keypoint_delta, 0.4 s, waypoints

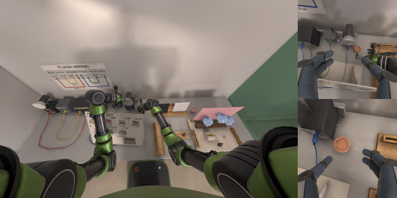R -68 805 471, -13 91 40, 95 0 31, 74, tips 0 -46 145, 12 45 147, -12 45 147. L -190 571 411, -1 86 51, 100 -1 4, 68, tips 0 43 145, 12 -42 146, -12 -42 146. Base. Camera 1669, 0 80 60, 100 0 0

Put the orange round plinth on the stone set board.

R467516532499506482508507485t500499500i500500500m500500500 L500500500504500500495500500t500500500i500500500m500500500 B500500500
